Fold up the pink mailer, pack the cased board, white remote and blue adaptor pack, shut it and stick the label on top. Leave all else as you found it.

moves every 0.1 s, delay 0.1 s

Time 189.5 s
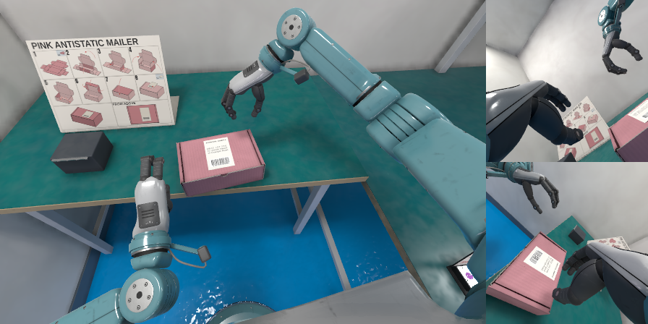C552 R500589365497600503401498490040t515519624i521574625m504574625e570561318 L455594316479547586511588454050t515486624i521421625m504421625e403601228 E486552

hold
hold
hold
hold
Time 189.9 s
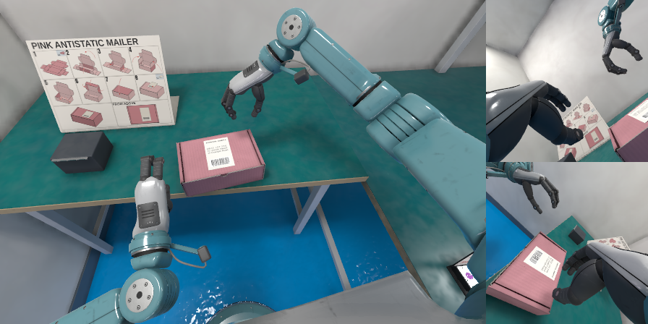C552 R500589365497600503401498490040t515519624i521574625m504574625e570561318 L455594316479547586511588454050t515486624i521421625m504421625e403601228 E486552

done
